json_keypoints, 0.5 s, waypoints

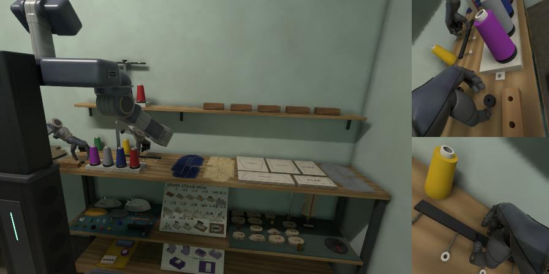R 620 -40 24, 0 7 -100, 100 2 0, 19, tips 17 23 106, 17 70 108, 6 44 75, -10 40 66, -21 39 60. L 451 261 37, 1 -2 -100, -52 85 -2, 40, tips 15 -19 124, 23 -75 125, 6 -75 125, -10 -40 66, -21 -39 60. Base. Camera -632 -634 522, 96 12 -27, 14 -99 3
{"right": {"points": [620.2, -47.6, 143.3, 600.1, -40.0, 23.6, 639.1, -39.1, 23.5], "thumb": [16.7, 23.1, 106.2], "index": [17.2, 70.5, 107.9], "middle": [5.8, 43.8, 74.6], "ring": [-9.8, 40.1, 66.2], "little": [-21.4, 39.1, 59.9]}, "left": {"points": [449.3, 263.2, 156.7, 434.8, 286.2, 36.0, 466.3, 234.9, 37.4], "thumb": [15.0, -19.3, 124.2], "index": [23.4, -74.5, 125.1], "middle": [6.2, -74.6, 125.4], "ring": [-10.0, -39.9, 66.3], "little": [-21.4, -39.1, 60.1]}, "base": [0.0, 0.0, 0.000]}

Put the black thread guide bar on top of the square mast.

{"right": {"points": [624.2, -39.5, 134.7, 604.8, -40.3, 14.7, 644.1, -39.3, 14.7], "thumb": [16.6, 22.6, 105.7], "index": [16.9, 71.1, 107.4], "middle": [5.8, 43.8, 74.7], "ring": [-9.9, 40.1, 65.5], "little": [-20.9, 38.3, 59.5]}, "left": {"points": [449.3, 263.5, 156.6, 434.8, 286.4, 35.9, 466.3, 235.2, 37.4], "thumb": [15.0, -18.8, 124.5], "index": [23.4, -74.7, 125.2], "middle": [6.3, -73.8, 125.5], "ring": [-10.0, -39.9, 66.6], "little": [-21.1, -39.2, 60.4]}}
